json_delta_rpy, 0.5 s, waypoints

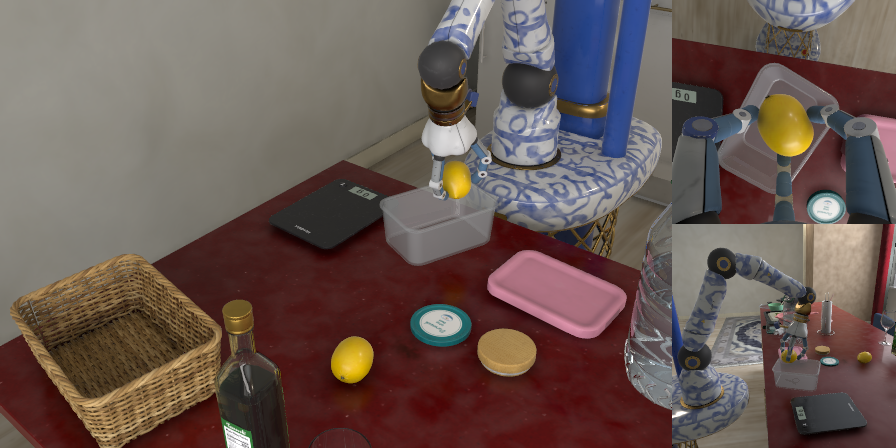R 416 61 125, -29 -9 -95, 33 92 -19, 60, tips 0 -40 146, 32 19 147, -32 19 147. Camera 1421 749 786, -61 -60 -53, -68 73 -5

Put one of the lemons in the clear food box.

{"arm": {"position": {"x": -1.5, "y": 3.1, "z": -74.5}, "rotation": {"roll": 0.7, "pitch": 0.5, "yaw": 0.0}, "grip": 0.32, "thumb": {"thumb_x": 0.0, "thumb_y": 12.0, "thumb_z": -2.8}, "index": {"index_x": -14.9, "index_y": -8.9, "index_z": -4.7}, "middle": {"middle_x": 14.8, "middle_y": -8.9, "middle_z": -4.5}}}
